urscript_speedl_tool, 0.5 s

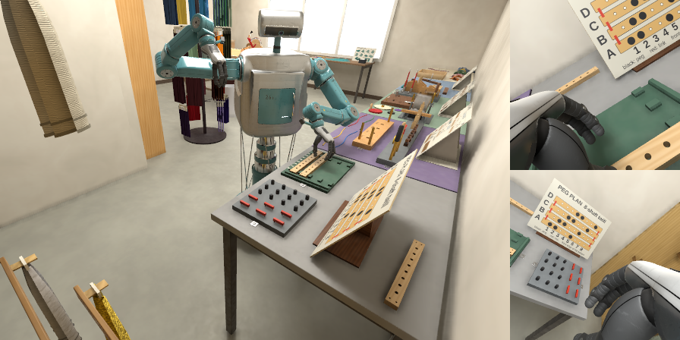R -136 214 1052, 0 100 0, 52 0 -86, 33, tips 15 23 124, 24 71 125, 6 70 125. L 338 539 1081, -13 97 -21, -80 3 60, 40, tips 15 -19 124, 24 -75 126, 6 -74 125. Base. Camera 595, 2 50 86, 100 -4 0

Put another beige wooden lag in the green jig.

speedl(in_tool([0.000, 0.000, 0.000, 0.00, 0.00, 0.00]), a=5) # right
rq_move(168) # right
set_thumb([0.000, 0.000, 0.000]) # right
set_index([0.000, 0.000, 0.000]) # right
set_middle([0.000, 0.000, 0.000]) # right
speedl(in_tool([-0.033, -0.211, -0.002, -0.02, -0.02, 0.00]), a=5) # left
rq_move(140) # left
set_thumb([0.000, 0.000, 0.000]) # left
set_index([0.000, 0.000, 0.000]) # left
set_middle([0.000, 0.000, 0.000]) # left
set_base([0.000, 0.000, 0.000])
